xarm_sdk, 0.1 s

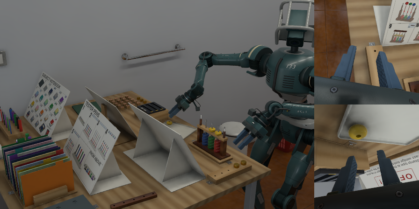R 533 -401 72, 59 -37 -71, 54 84 0, 35. L 651 243 198, 68 -23 -70, -31 -95 1, 35. Base. Camera 1760 1275 994, -52 -77 -38, -83 56 -1
right.set_servo_cartesian([532.7, -400.6, 71.6, 180.0, 44.4, 147.5])
right.set_gripper_position(268)
left.set_servo_cartesian([650.8, 243.0, 197.9, 179.3, -45.6, -17.6])
left.set_gripper_position(268)
base.move(0.0, 0.0, 0.0)

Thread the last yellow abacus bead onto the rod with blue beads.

right.set_servo_cartesian([534.2, -411.3, 67.4, 179.9, 44.4, 146.7])
left.set_servo_cartesian([650.9, 243.2, 197.7, 179.3, -45.6, -17.6])
base.move(0.0, -0.2, 0.0)
